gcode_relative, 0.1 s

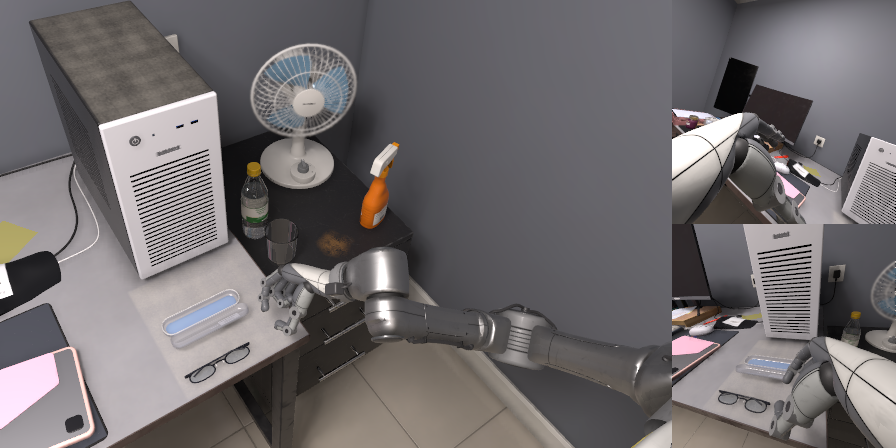R 630 110 74, 0 63 -77, 100 -1 -1, 15, tips 16 28 122, 18 71 123, 7 47 80, -11 43 72. L 410 431 288, 82 -38 -43, -54 -77 -34, 104, tips 9 10 133, 25 -112 135, 7 -113 135, -11 -113 131. Camera 158 397 913, 52 -45 -73, -58 -81 9

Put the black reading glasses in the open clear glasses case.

T1 G91 G1 X-0.5 Y5.6 Z-3.6 A-0.6 B-0.3 C-0.1 S13.3
T1 M100 (thumb) 0.2 -2.8 1.3
T1 M100 (index) 0.0 4.3 1.3
T1 M100 (middle) 0.0 -0.1 1.0
T1 M100 (ring) 0.0 1.0 1.0
